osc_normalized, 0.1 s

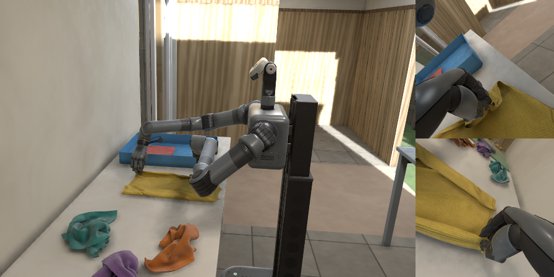R 685 -148 840, 1 1 -100, 19 98 1, 0, tips 17 47 119, 25 59 124, 6 58 124, -13 54 121. L 345 -120 863, 0 1 -100, 3 100 1, 0, tips 16 -51 119, 24 -56 124, 6 -54 124, -13 -51 121. Base. Camera 183 1628 1605, 8 -95 -30, -100 -9 3

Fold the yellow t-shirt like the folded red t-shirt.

[-0.001, 0.017, 0.007, 0.000, 0.000, 0.000, 1.00, 0.000, 0.000, 0.000, 0.000, 0.000, 0.000, 0.000, 0.000, 0.000, 0.000, 0.000, 0.000, 0.000, 0.042, 0.014, 0.000, 0.000, 0.000, 1.00, 0.000, 0.000, 0.000, 0.000, 0.000, 0.000, 0.000, 0.000, 0.000, 0.000, 0.000, 0.000, 0.000, 0.000, 0.000]
